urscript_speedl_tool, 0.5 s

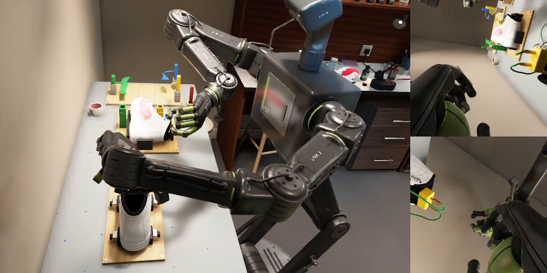R -51 512 806, -96 19 -22, 24 9 -97, 25, tips 17 19 107, 17 75 108, 6 44 74, -10 40 66, -21 39 59. L -179 527 626, -60 74 31, -24 21 -95, 25, tips 17 -19 107, 16 -75 108, 6 -43 74, -10 -40 66, -22 -39 59. Base. Camera 1657, 6 56 83, 99 -11 0

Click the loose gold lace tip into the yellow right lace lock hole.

halt
